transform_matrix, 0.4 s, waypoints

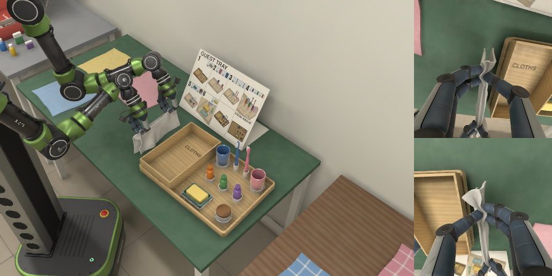R 432 118 145, -1 0 -100, -80 60 1, 0, tips 0 -8 143, 12 9 145, -12 10 146. L 533 254 146, 0 0 -100, 81 -59 0, 0, tips 0 8 143, 12 -10 146, -12 -9 145. Base. Camera 764 -1028 1312, -3 69 -72, 100 5 0
right matrix: -0.597 -0.802 -0.007 0.432 -0.802 0.597 0.002 0.118 0.002 0.007 -1.000 0.145; gripper: 0.000; thumb: 0.000 -0.008 0.143; index: 0.012 0.009 0.145; middle: -0.012 0.010 0.146
left matrix: 0.592 0.806 0.001 0.533 0.806 -0.592 0.000 0.254 0.001 0.001 -1.000 0.146; gripper: 0.000; thumb: 0.000 0.008 0.143; index: 0.012 -0.010 0.146; middle: -0.012 -0.009 0.145
base: 0.000 0.000 0.000

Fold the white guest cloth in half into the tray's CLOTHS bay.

right matrix: -0.638 -0.770 -0.001 0.464 -0.770 0.638 0.002 0.091 -0.001 0.002 -1.000 0.136; thumb: 0.000 0.001 0.139; index: 0.012 0.002 0.141; middle: -0.012 0.000 0.142
left matrix: 0.633 0.774 0.003 0.571 0.774 -0.633 -0.009 0.221 -0.005 0.008 -1.000 0.136; thumb: 0.000 -0.002 0.139; index: 0.012 0.001 0.142; middle: -0.012 0.000 0.142
